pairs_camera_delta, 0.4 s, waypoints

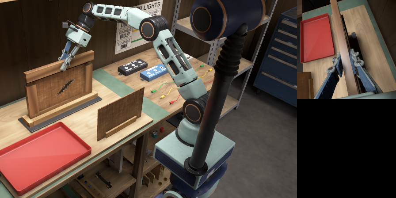R -396 -157 1410, -50 86 9, -73 -47 50, 18. Base. Camera 1026, 12 -80 -58

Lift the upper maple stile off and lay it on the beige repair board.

position x=+57 y=+34 z=+0 rotation rx=+0.1 ry=-0.3 rz=-0.3 grip=-18 | base forward=+0 left=+0 turn_left=+0.0
